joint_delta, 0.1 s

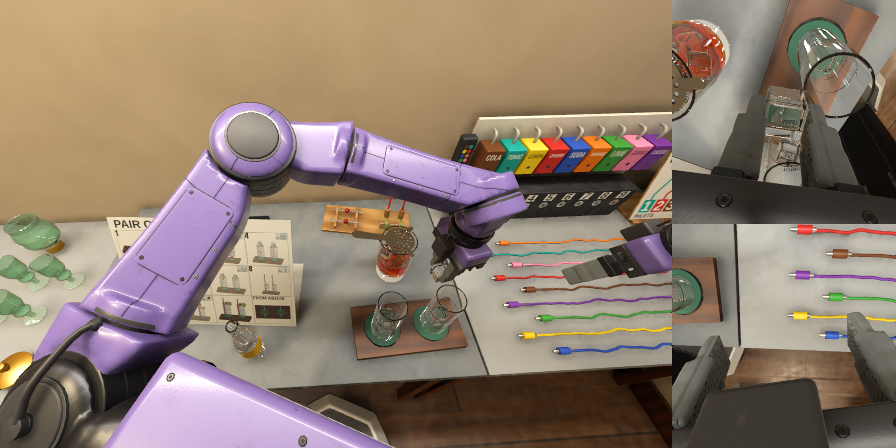R joints 141 71 45 108 -48 -89 22, 504 -338 1118, 21 15 -97, 57 -82 0, 94. L joints 113 -2 68 81 91 88 -6, 456 -92 1050, 0 2 -100, -81 -58 -1, 29. Torso joints 826. Base. Head 20 51. Camera 122 25 1537, 59 22 -78, 34 -94 0

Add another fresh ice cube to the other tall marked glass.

R499498500499501501500500 L469443507480491477467471 B500500500 E500500
